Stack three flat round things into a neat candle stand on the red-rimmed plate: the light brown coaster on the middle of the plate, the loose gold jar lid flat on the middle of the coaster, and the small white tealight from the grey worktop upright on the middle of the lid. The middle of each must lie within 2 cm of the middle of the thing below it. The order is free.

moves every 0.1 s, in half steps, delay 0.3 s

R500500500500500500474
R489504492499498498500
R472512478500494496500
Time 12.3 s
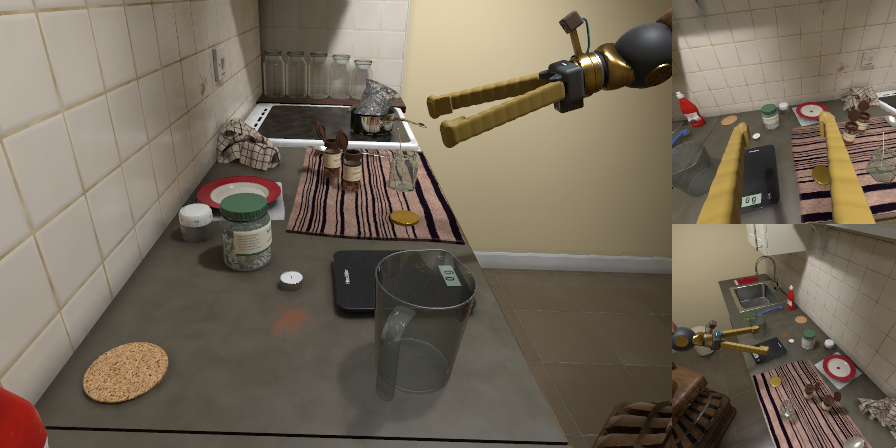C528 R542548434406535506505498600140

R451522462502488490500
R432528446501480484500
R424532439499476480500
R422534438500476478500
R422532440502478477500
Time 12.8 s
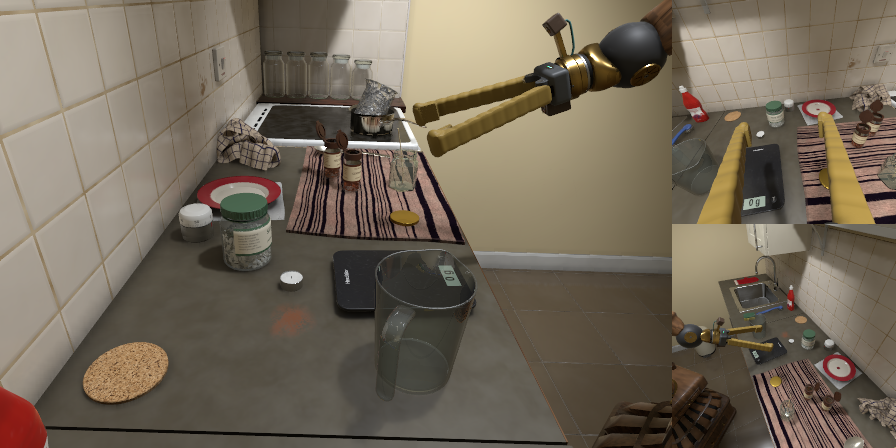C528 R534552428408540501499497600131

R426530442504478476500
R432530446505478478500
R436528449505478478500
R438528450505480478500
R438528450507480477500
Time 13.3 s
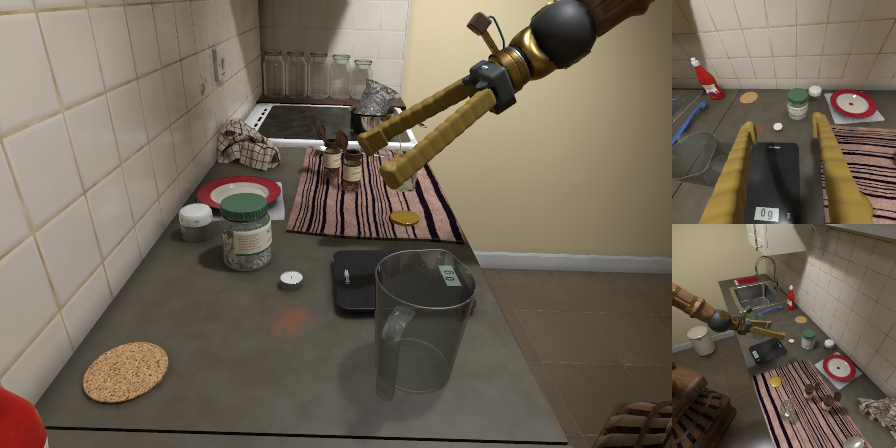C528 R514561412420559485479497598114

R438526450508480476500
R436528449508480476500
R432530446510480475500
R429534443512478474500
R426534442514478473500
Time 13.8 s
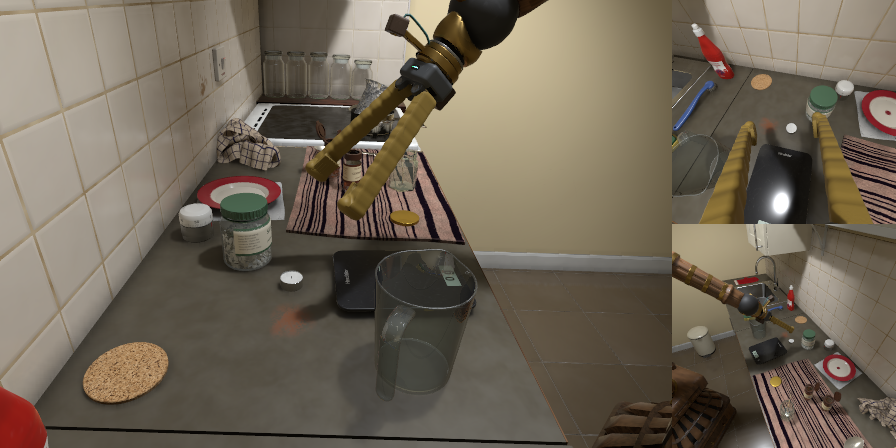C528 R496568398439576476461497592114

R426534442515480475500
R423534441513480476500
R422534440514480478500
R422536440515482480500
R422536440514484482500
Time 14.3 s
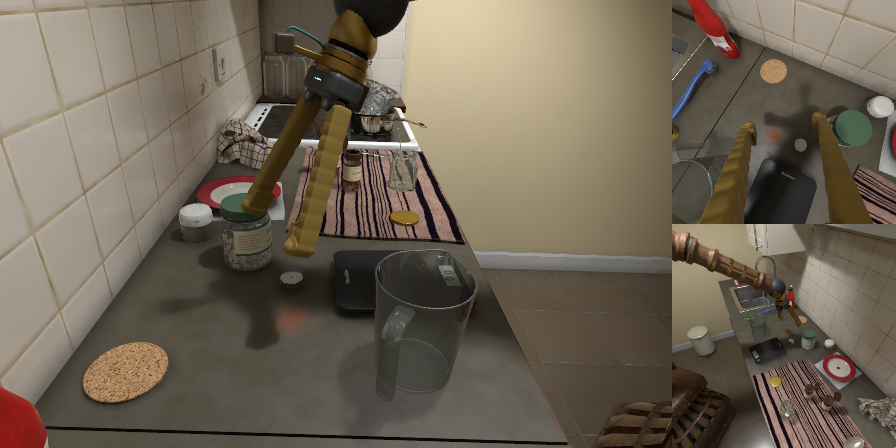C528 R477577383465591478443498582114

R422538440513484485500
R421538440511484486500
R421538440510486489500
R423540441508490494500
R429540445504494498500
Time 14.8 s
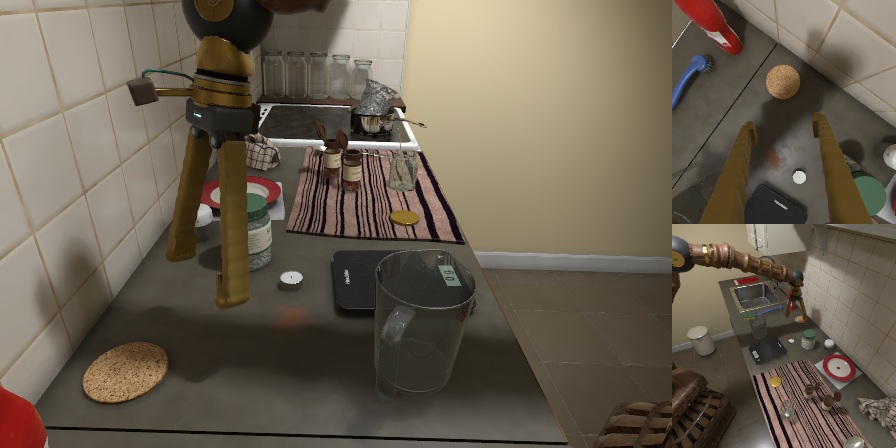C528 R456587367486598487430500572114

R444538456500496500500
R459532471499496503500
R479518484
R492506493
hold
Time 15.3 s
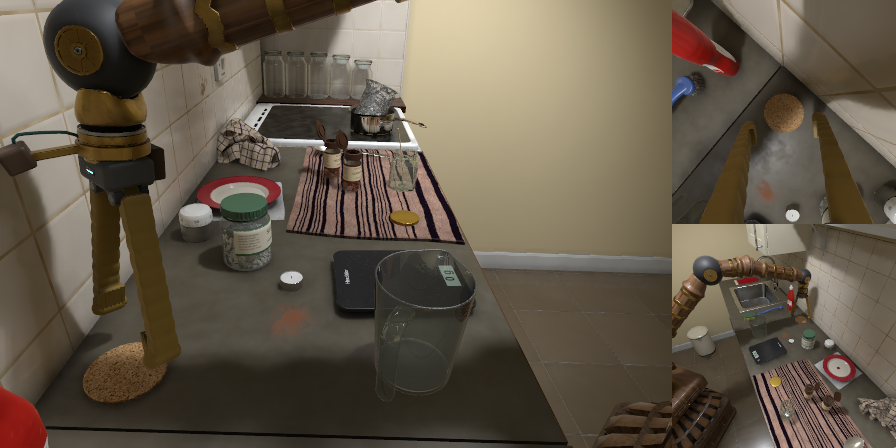C528 R437597353493599492425500566114

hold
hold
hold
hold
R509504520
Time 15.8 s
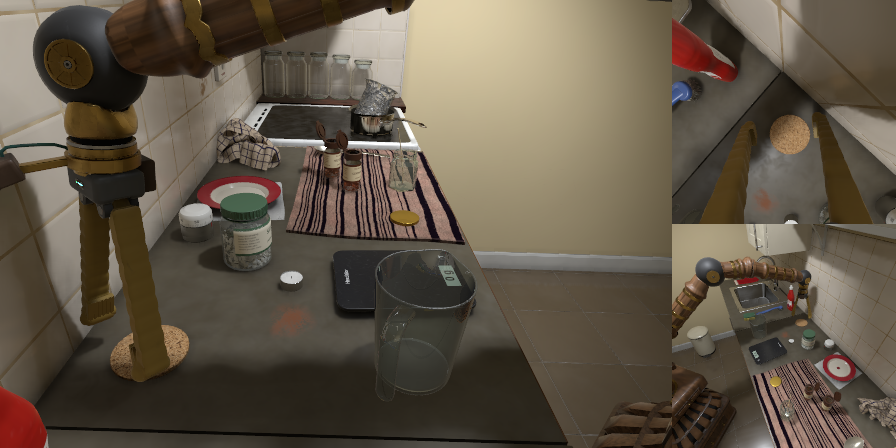C528 R435599351492599491424500566114

R517512536500502500500
R517528536
R512542525
R508542516
R503532507
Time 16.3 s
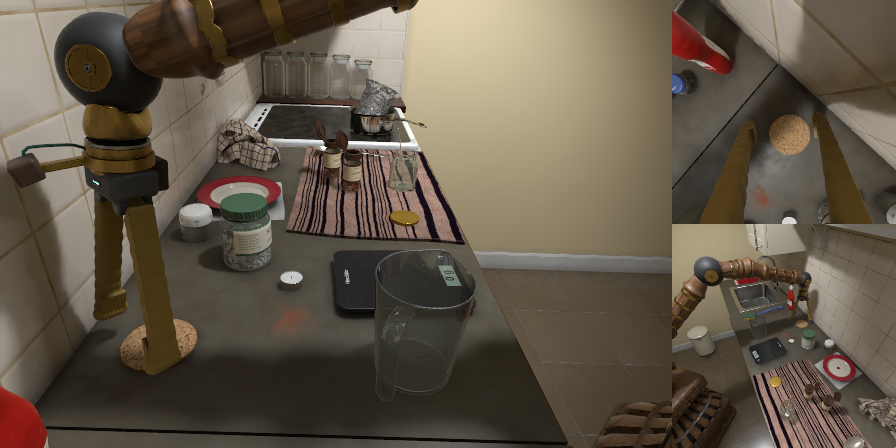C528 R438601356492599491425500566114

R501522502
R500514500
R500510500
hold
hold
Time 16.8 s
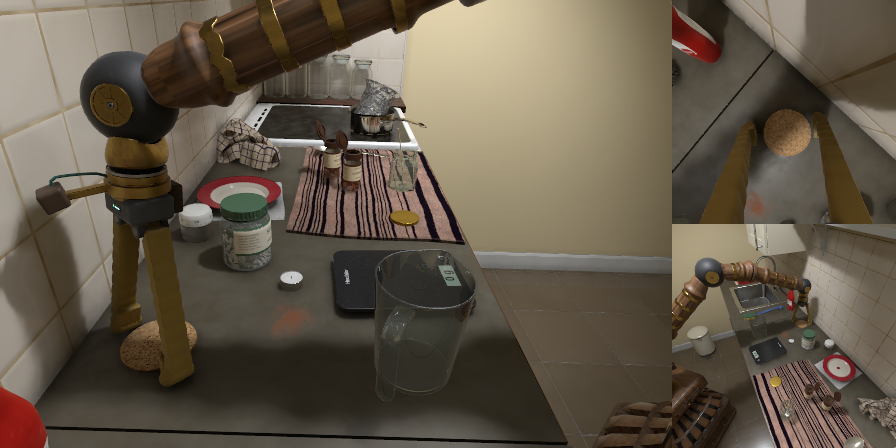C528 R439610359492599491425500566114

R502486504
R502464508
R504464513
R509484518
R506496513
hold
R502500499
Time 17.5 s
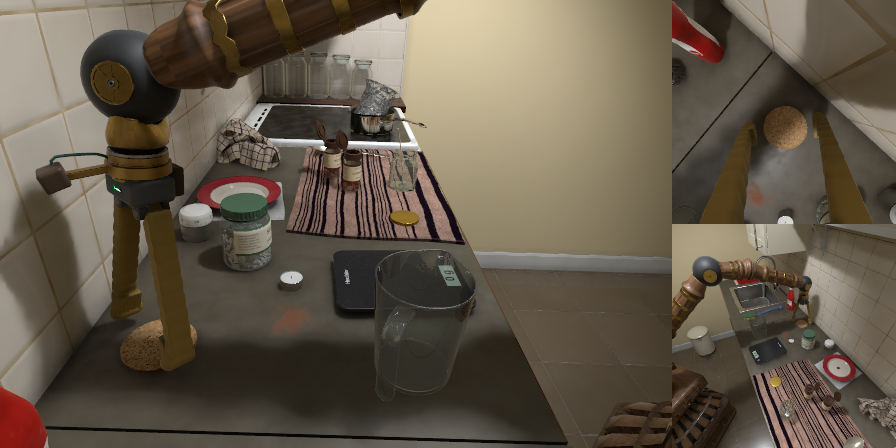C528 R440605361492599491425500566114

hold
R500500500
R500512500
R503522501
R503524501
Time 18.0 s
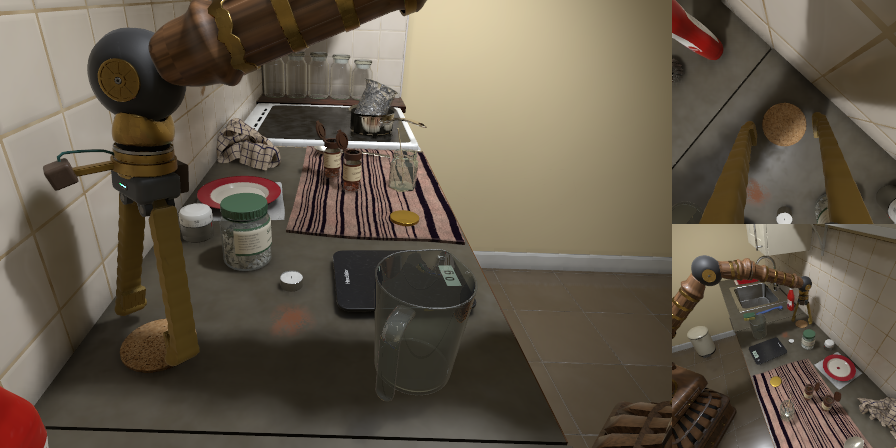C528 R441604362492599491425500566114

R500520500
R500516500
R500510500
R500508500
hold
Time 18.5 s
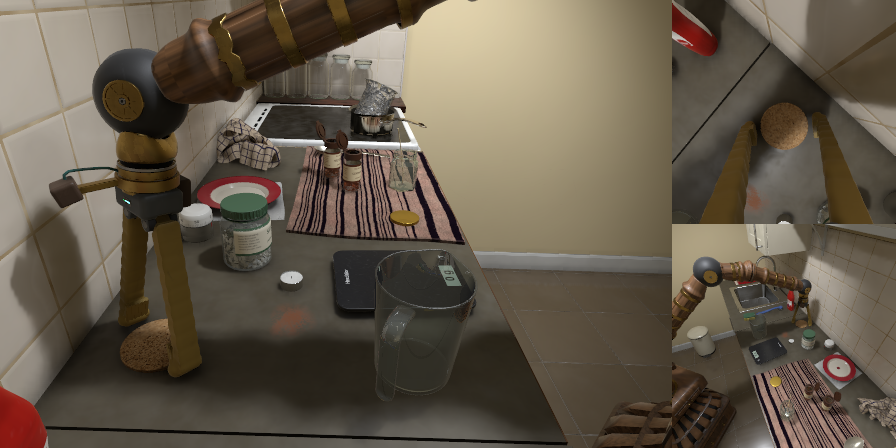C528 R441610362492599491425500566114

hold
R500502500
R500498500500500500490
R500496500500500500490
R500496500500500500490
hold
R502500499500500500475
hold
R500500500
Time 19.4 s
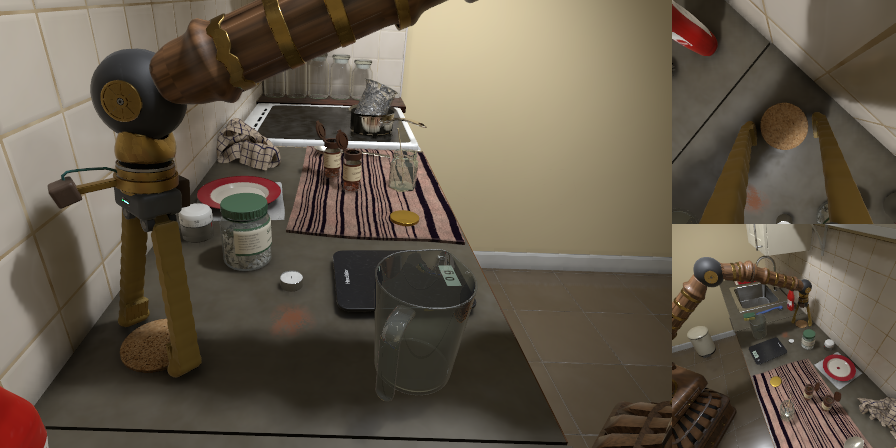C528 R441609363492599491425500566112

hold
hold
hold
R500502500498500501490
hold
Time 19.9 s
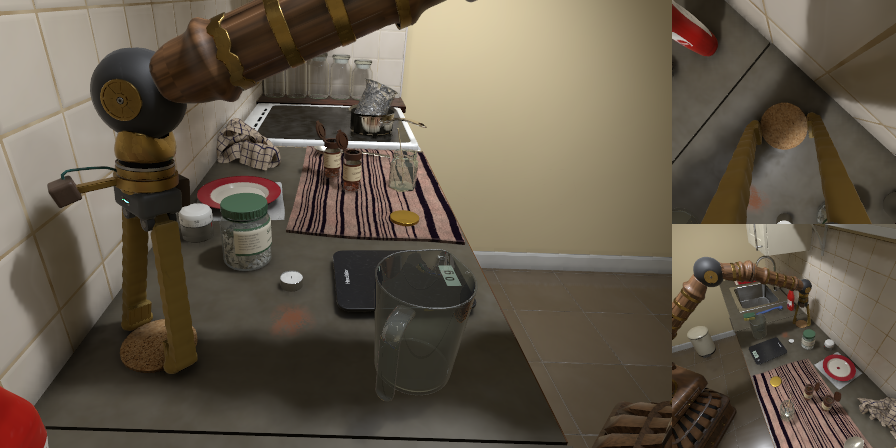C528 R441609362492599491425500566094

hold
hold
hold
hold
R501486506500500500500
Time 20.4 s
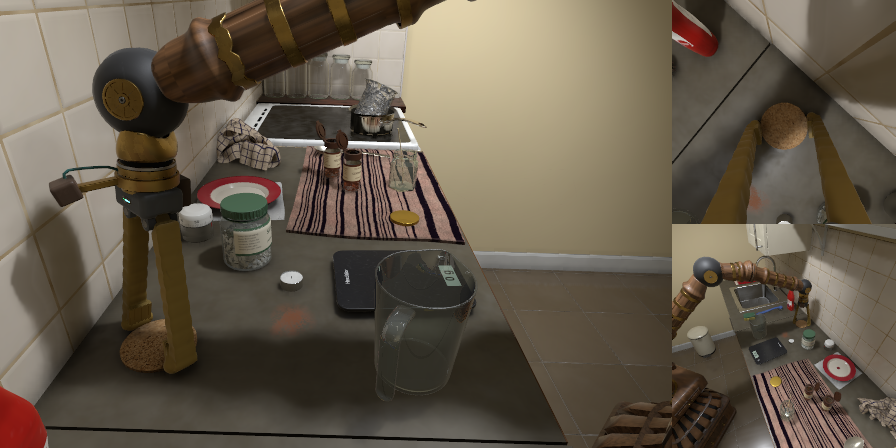C528 R441609363492599491425500566094

R499470516500502500500
R491452542498506501500
R487448566498512501500
R485448585494518505500
R484454592492520511500
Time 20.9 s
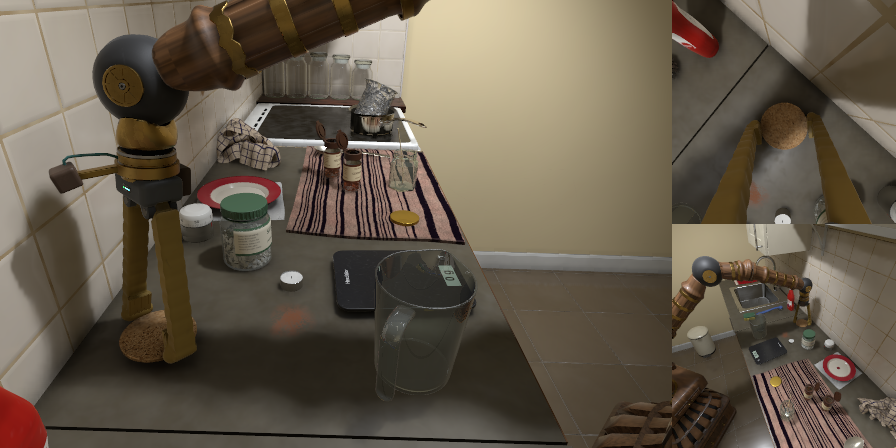C528 R440605365492599491426500567094

R483458599489524514500
R484462601488526517500
R484466601489526519500
R487468602491528518500
R489470603494530516500
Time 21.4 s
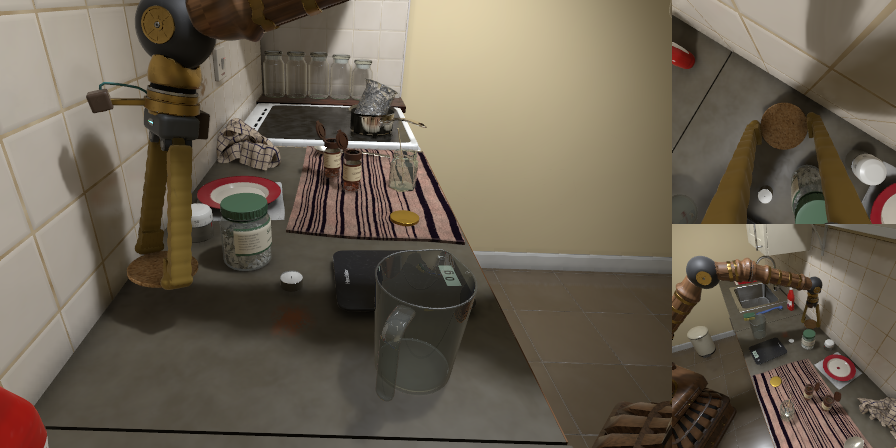C528 R436592389482597485439501579094

R492472604497530512500
R497478606499530507500
R502482606501530502500
R507488607504530494500
R513496607506530488500
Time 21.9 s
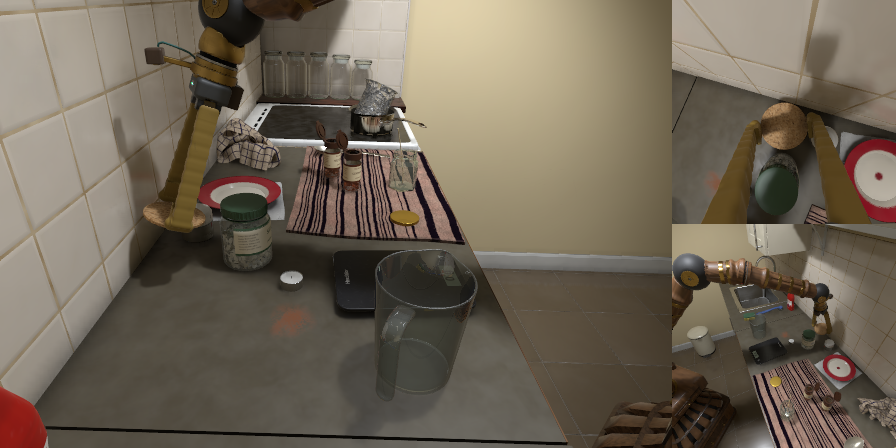C528 R433585417465593485462501593094

R518502607506530484500
R521508605505528482500
R526514605504528480500
R527518602502526481500
R528526600502524486500
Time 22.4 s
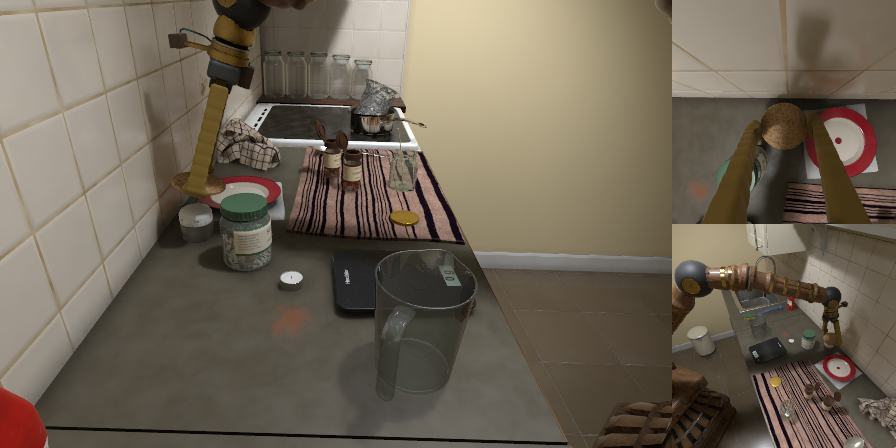C528 R436583445471595496489501599094

R526532596500520491500
R524542588502516495500
R522550574502510499500
R516550548502506499500
R507538523
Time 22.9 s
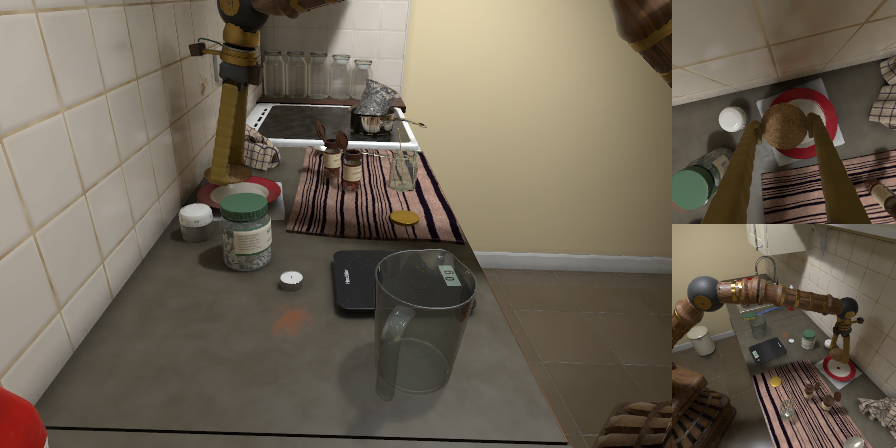C528 R443590473482598501511501599094

R501522506
R501506502
hold
hold
R502508495
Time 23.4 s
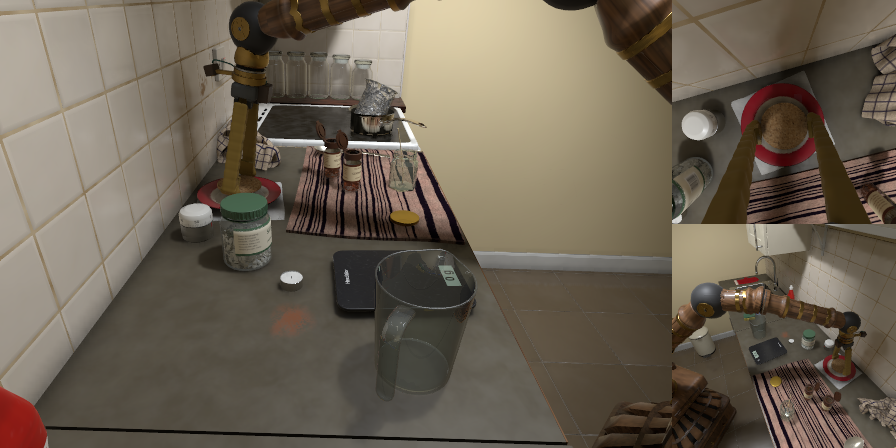C528 R446600482483599502514500599094

R503518492
R502520495
R499516498
R500512500
R500510500
hold
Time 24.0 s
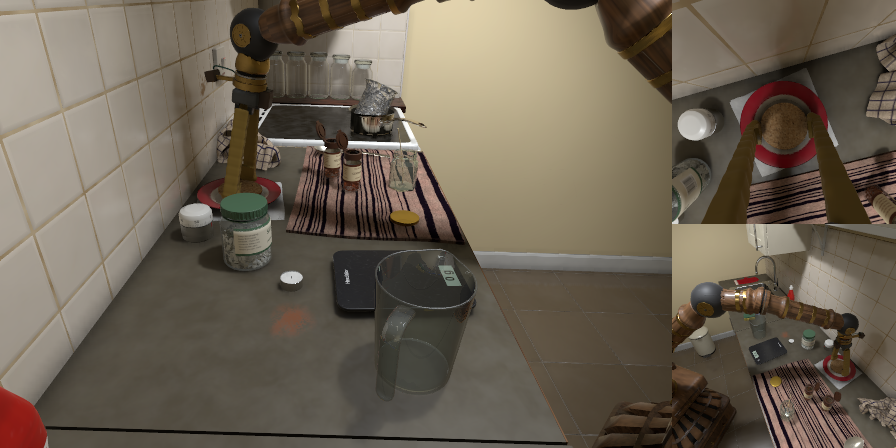C528 R446603481483599502514500599094

hold
hold
R500500500500500500510
R500500500500500500507
hold
hold
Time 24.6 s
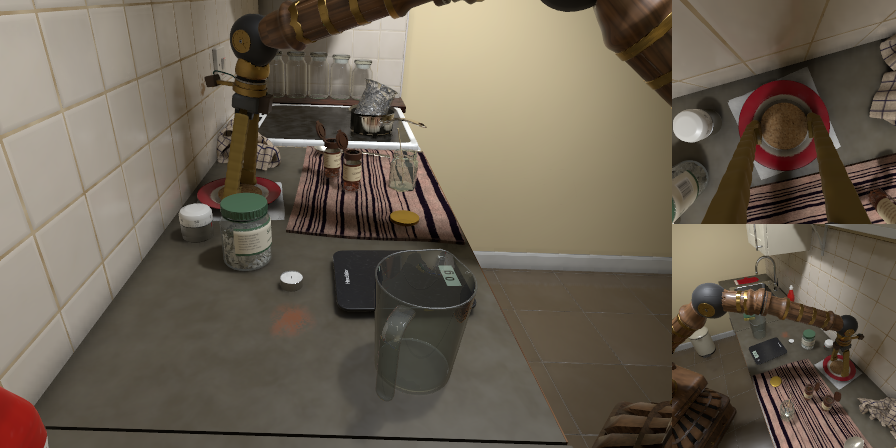C528 R446605480483599503514500599094

hold
hold
R502498499500500500490
R510480497500500500490
R523458493501500502482
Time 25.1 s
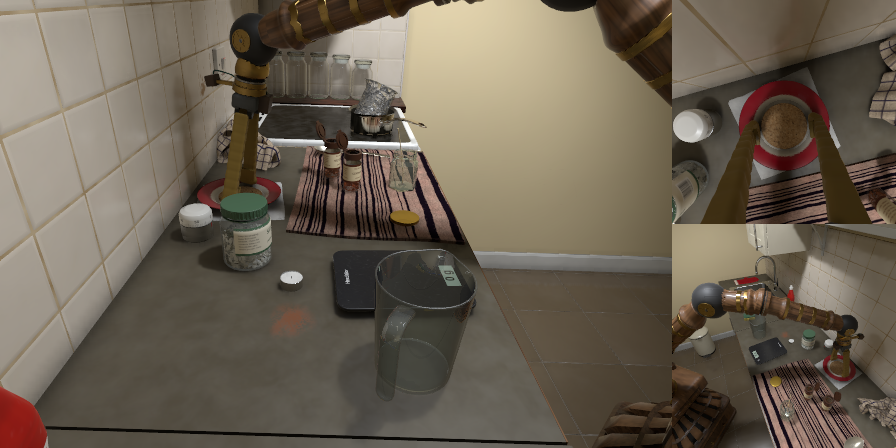C528 R446604480483599503514500599100

R550446485500500504500
R577446476500500504500
R594454473501502506500
R599466470502502508500
R603476471502502508500
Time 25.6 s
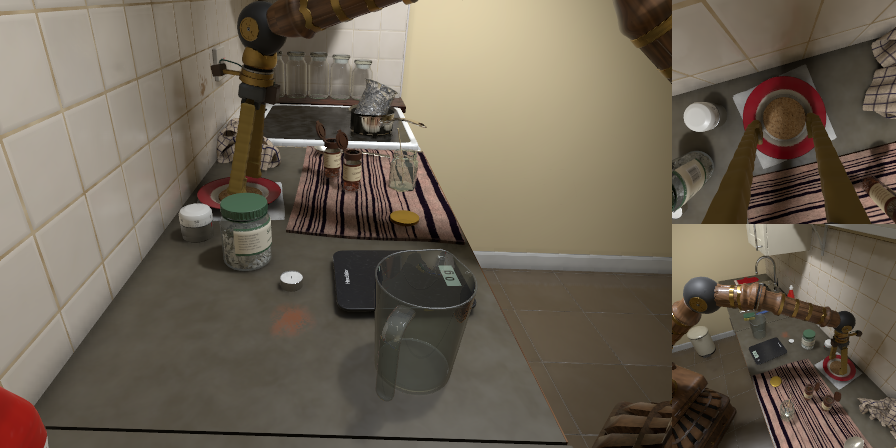C528 R452598479482598503514500599090

R603480471499500507500
R605484470499500507500
R603486469502502508500
R603488471502502508500
R605492474502502508500
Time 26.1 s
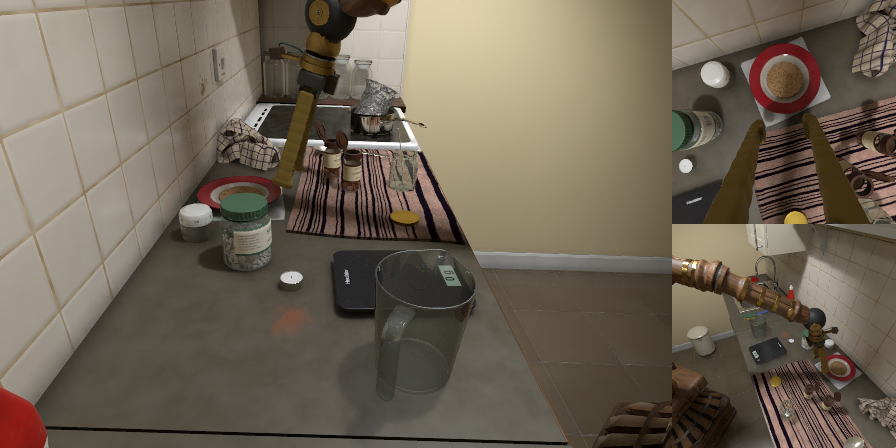C528 R478589471473596505516500599078

R608498480501502506500
R608504484501504506500
R608510489501504506500
R605516492500506504500
R599528495499506503500
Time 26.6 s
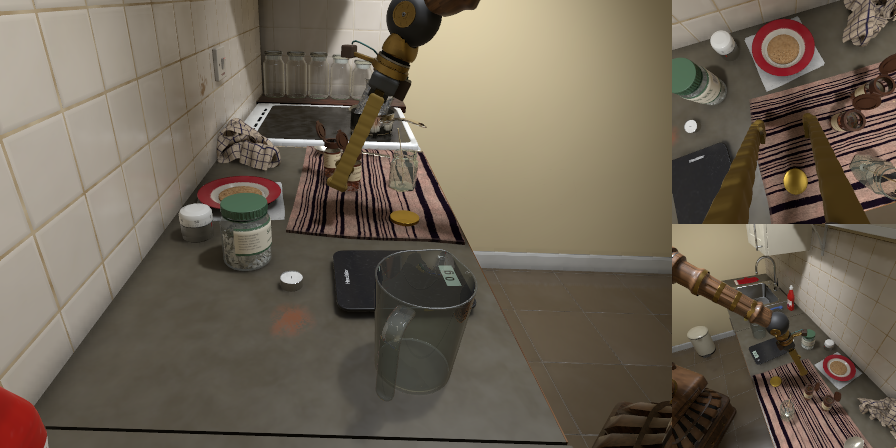C528 R507587464464593507518499598078

R586538494500504500500
R559540498
R530538499501502497500
R511522499
R504508498
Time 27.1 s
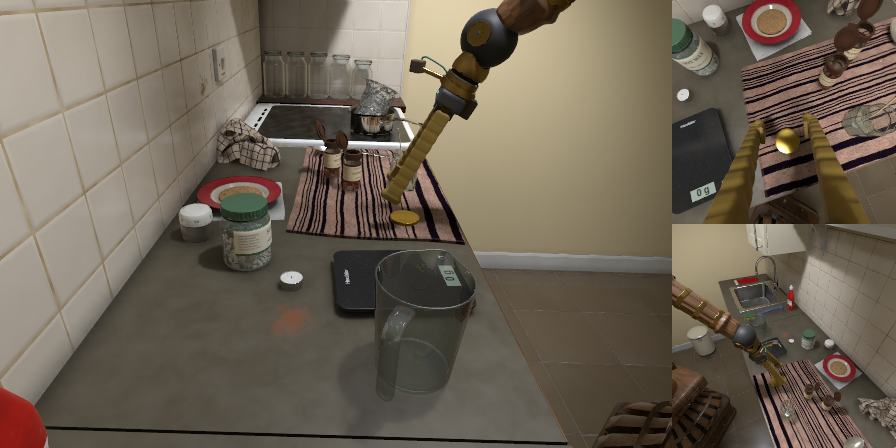C528 R534593461459591509522500598078

R500500500499500498500
hold
R500502500
R496514497
R496528495
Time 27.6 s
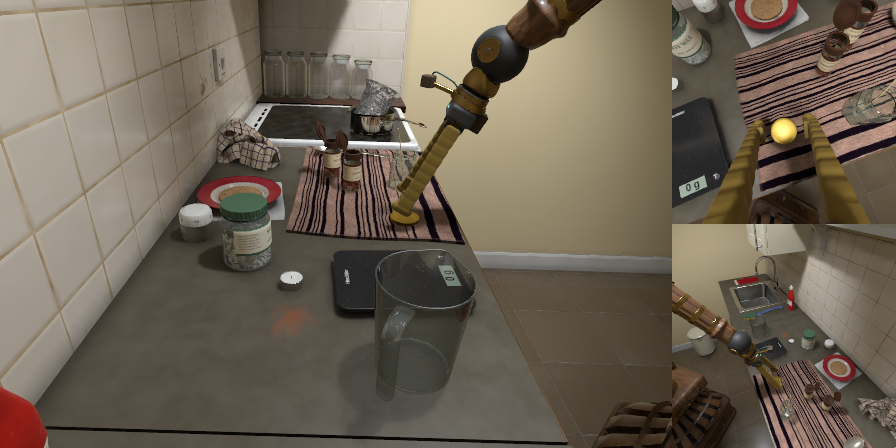C528 R538599461460591510523500597078

R496530495
R499526498
R500518500
R500512500
R500506500
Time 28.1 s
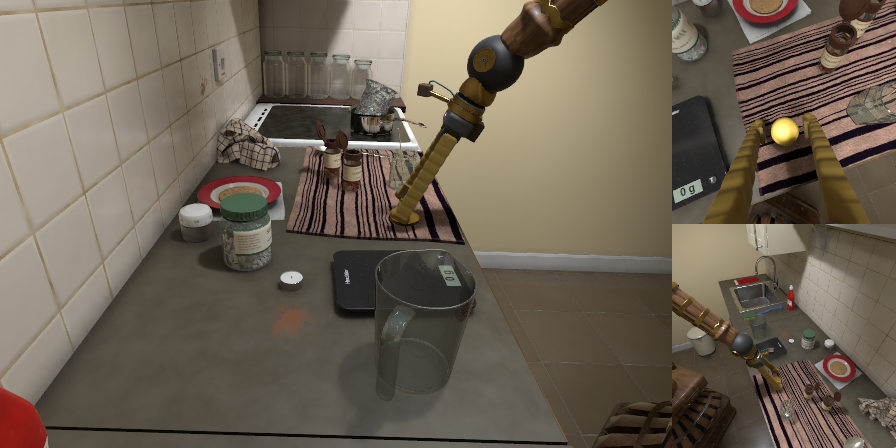C528 R537603461460591510523500597078

hold
hold
R500500500500498500477
hold
hold
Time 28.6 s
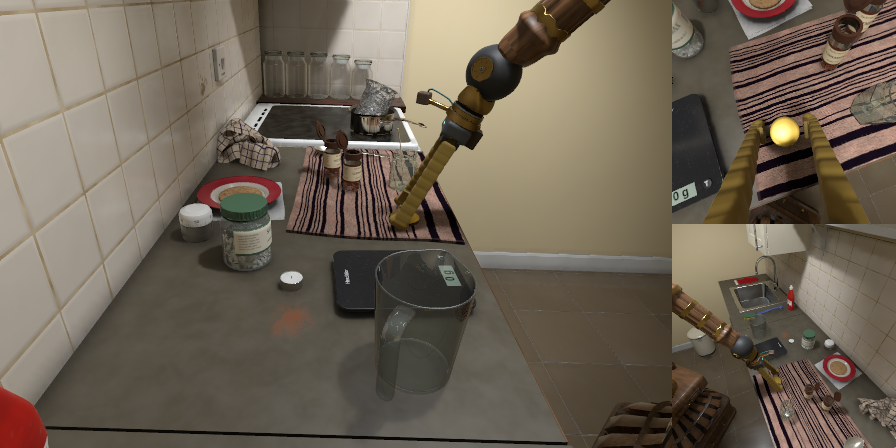C528 R537606461460591510523500597078

hold
hold
hold
hold
hold
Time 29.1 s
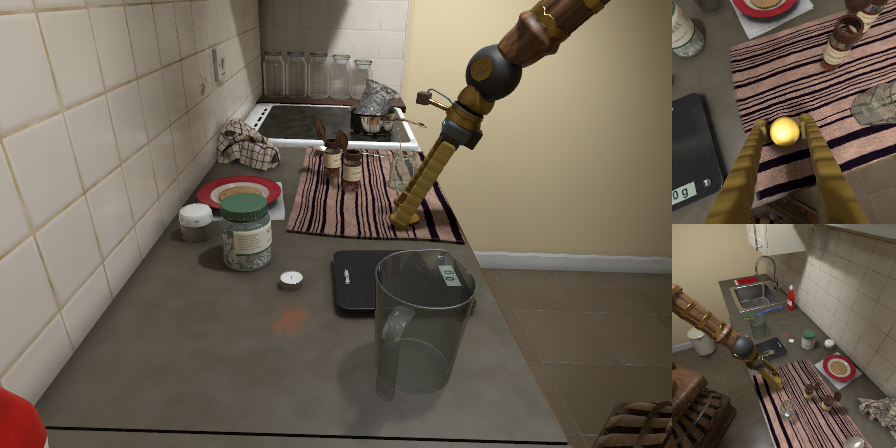C528 R537606461460591509522500598062

R500500500500500500492
hold
hold
hold
hold
hold
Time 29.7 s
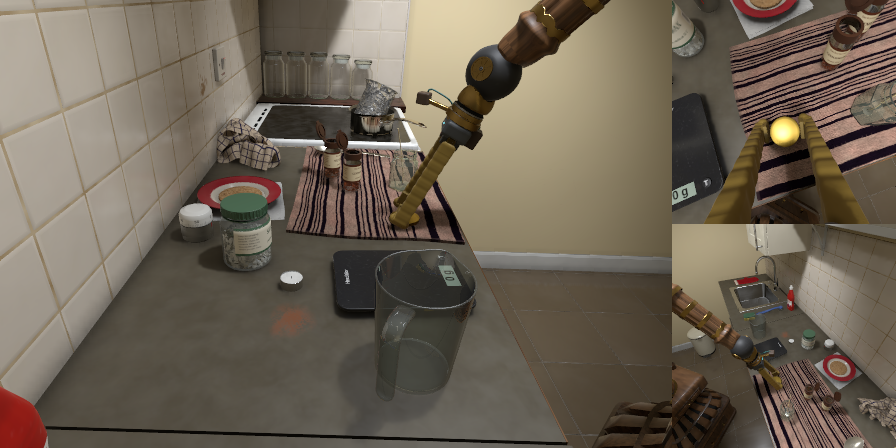C528 R537606461460591509522500598061

R502490499
R502480499
R500470500
R498466501
R500464500
R500464500
